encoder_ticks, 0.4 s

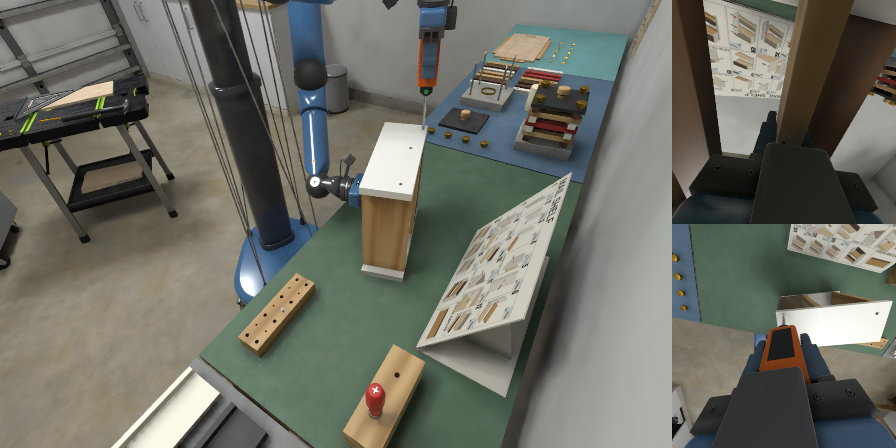R joints -48 73 32 0 -103 -1, 534 288 1247, 2 3 -100, 75 -66 0, 46. L joints -28 16 39 -102 -75 -53, 570 196 949, 72 69 2, -69 72 0, 22. Torso joints 832. Base. Camera 1136 -266 1557, -64 31 -70, 49 87 -7
1503,2876,2412,2049,877,2039,46,1735,2229,2492,891,1191,1442,22,832,0,0,2048

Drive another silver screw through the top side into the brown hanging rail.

1504,2880,2359,2050,920,2050,37,1735,2234,2489,898,1189,1437,0,831,0,0,2048
